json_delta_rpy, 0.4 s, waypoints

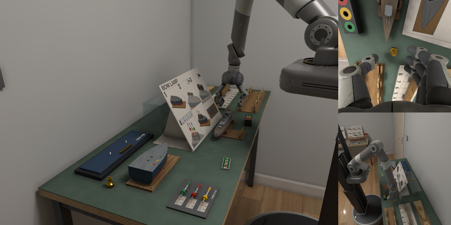R 494 -177 874, 6 2 -100, 95 30 7, 73, tips 0 -56 176, 30 40 178, 0 40 178, -30 40 178. Base. Camera -94 1114 1334, 58 -74 -35, -79 -61 -2

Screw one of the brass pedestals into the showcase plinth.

{"arm": {"position": {"x": 0.5, "y": -0.3, "z": 0.8}, "rotation": {"roll": 0.0, "pitch": -0.2, "yaw": 0.3}, "grip": 0.30, "thumb": {"thumb_x": 0.0, "thumb_y": 18.1, "thumb_z": 0.0}, "index": {"index_x": 0.0, "index_y": -11.9, "index_z": 0.0}, "middle": {"middle_x": 0.0, "middle_y": -11.9, "middle_z": 0.0}, "ring": {"ring_x": 0.0, "ring_y": -11.9, "ring_z": 0.0}}}
